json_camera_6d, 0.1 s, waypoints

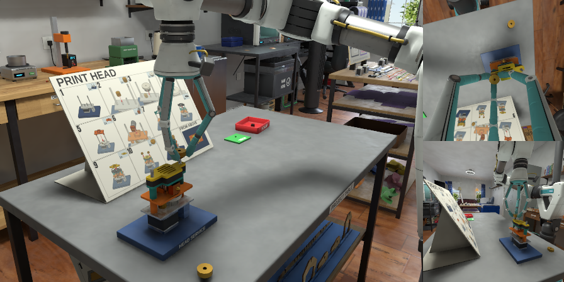R -60 22 705, -1 94 34, -99 5 -16, 19, tips 0 -14 199, 15 9 199, -13 8 199. Base. Camera 415, 0 -94 -34
{"arm": {"position": [-0.060, 0.022, 0.705], "rotation": [0.167, 0.339, -0.926, -0.986, 0.051, -0.159], "gripper": 0.019, "thumb": [0.000, -0.014, 0.199], "index": [0.015, 0.009, 0.199], "middle": [-0.013, 0.008, 0.199]}, "base": [0.000, 0.000, 0.000]}

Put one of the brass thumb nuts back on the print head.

{"arm": {"position": [-0.060, 0.027, 0.707], "rotation": [0.158, 0.341, -0.927, -0.987, 0.048, -0.151], "gripper": 0.004, "thumb": [0.000, -0.001, 0.194], "index": [-0.007, -0.004, 0.190], "middle": [0.007, -0.002, 0.191]}, "base": [0.000, 0.001, 0.000]}
